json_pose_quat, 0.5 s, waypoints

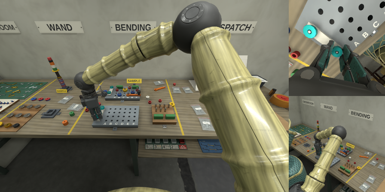R 550 344 841, 0 0 -100, -87 -49 0, 27. Base. Head 7 37. Camera 136 10 1322, 79 10 -60, 12 -99 0
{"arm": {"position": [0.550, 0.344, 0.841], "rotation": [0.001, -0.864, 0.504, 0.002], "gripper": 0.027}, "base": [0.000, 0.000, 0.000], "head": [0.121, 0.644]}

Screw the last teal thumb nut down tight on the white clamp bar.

{"arm": {"position": [0.551, 0.344, 0.840], "rotation": [0.005, -0.889, 0.458, -0.002], "gripper": 0.042}}
